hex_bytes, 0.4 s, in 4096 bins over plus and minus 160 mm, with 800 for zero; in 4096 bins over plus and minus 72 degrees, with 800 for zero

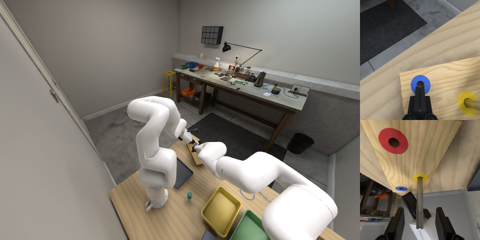R 126 698 559, -31 72 62, -90 0 -44, 46. L 102 757 671, 61 79 5, 9 -1 -100, 0. Camera 821, 0 62 78, 100 0 0

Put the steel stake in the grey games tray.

8018049288008008007A57D47FB841808800807FF1
